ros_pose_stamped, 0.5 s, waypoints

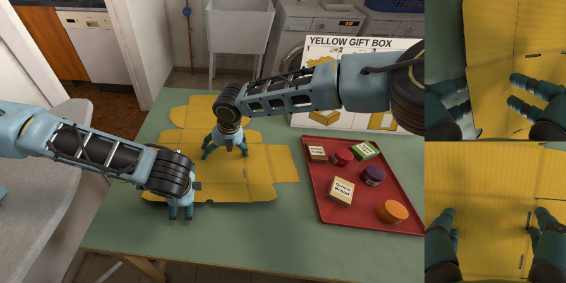R 534 -22 18, 22 2 -98, 12 -99 1, 112, tips 19 -66 131, 19 66 131, -19 65 131, -19 -68 130. L 388 86 7, 35 2 -94, 94 3 35, 33, tips 19 25 109, 19 -24 109, -19 -25 109, -19 24 109. Base. Head 2 47. Camera 132 3 491, 68 3 -73, 4 -100 0
right_pose: {position: {x: 0.5339, y: -0.0222, z: 0.0184}, orientation: {x: -0.992, y: -0.061, z: -0.109, w: 0.002}}
right_gripper: {position: 0.1117}
right_thumb: {thumb_x: 0.0186, thumb_y: -0.0659, thumb_z: 0.1311}
right_index: {index_x: 0.0186, index_y: 0.0658, index_z: 0.1312}
right_middle: {middle_x: -0.0186, middle_y: 0.0652, middle_z: 0.1314}
right_ring: {ring_x: -0.0186, ring_y: -0.0677, ring_z: 0.1303}
left_pose: {position: {x: 0.3880, y: 0.0859, z: 0.0071}, orientation: {x: 0.685, y: 0.706, z: 0.130, w: 0.121}}
left_gripper: {position: 0.0328}
left_thumb: {thumb_x: 0.0186, thumb_y: 0.0246, thumb_z: 0.1090}
left_index: {index_x: 0.0186, index_y: -0.0244, index_z: 0.1091}
left_middle: {middle_x: -0.0186, middle_y: -0.0247, middle_z: 0.1094}
left_ring: {ring_x: -0.0186, ring_y: 0.0244, ring_z: 0.1093}
base: {forward: 0.0000, left: 0.0000, turn_left: 0.000}
head: {pan: 0.038, tilt: 0.821}

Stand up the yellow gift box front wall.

right_pose: {position: {x: 0.5334, y: -0.0227, z: 0.0085}, orientation: {x: -0.992, y: -0.061, z: -0.107, w: -0.005}}
right_thumb: {thumb_x: 0.0186, thumb_y: -0.0658, thumb_z: 0.1312}
right_index: {index_x: 0.0186, index_y: 0.0657, index_z: 0.1312}
right_middle: {middle_x: -0.0186, middle_y: 0.0663, middle_z: 0.1304}
right_ring: {ring_x: -0.0186, ring_y: -0.0648, ring_z: 0.1312}
left_pose: {position: {x: 0.4233, y: 0.0867, z: 0.0380}, orientation: {x: 0.696, y: 0.718, z: 0.002, w: 0.002}}
left_gripper: {position: 0.0128}
left_thumb: {thumb_x: 0.0186, thumb_y: 0.0161, thumb_z: 0.1047}
left_index: {index_x: 0.0186, index_y: -0.0112, index_z: 0.1022}
left_middle: {middle_x: -0.0186, middle_y: -0.0116, middle_z: 0.1023}
left_ring: {ring_x: -0.0186, ring_y: 0.0119, ring_z: 0.1027}
